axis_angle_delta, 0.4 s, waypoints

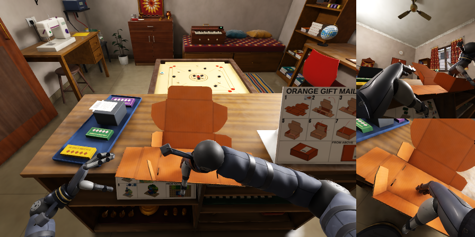R 434 -17 33, -22 23 -95, 97 -5 -24, 96, tips 15 -13 123, 22 106 124, 4 103 125, -12 105 122, -28 104 102. L 455 245 30, 26 -93 -25, -64 3 -76, 96, tips 15 12 123, 21 -104 125, 4 -106 126, -12 -107 122, -27 -102 103. Base. Head 0 40. Camera 132 0 556, 77 0 -64, 0 -100 0

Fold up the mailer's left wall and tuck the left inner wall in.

right position: 0.0 -0.1 -1.0; rotation: 0.15 0.98 0.12 2.2; gripper: 9.6; thumb: 0.0 0.1 0.0; index: 0.1 0.0 0.0; middle: -0.1 1.1 -0.1; ring: -0.2 0.6 -0.1; little: 0.0 0.0 0.0
left position: 1.1 -0.3 -0.2; rotation: 0.25 0.29 0.92 1.1; gripper: 9.6; thumb: 0.0 0.0 0.1; index: 0.0 -0.2 0.0; middle: 0.0 0.0 0.0; ring: 0.0 0.0 0.0; little: 0.0 -0.2 -0.1
base: 0.0 0.0 0.0
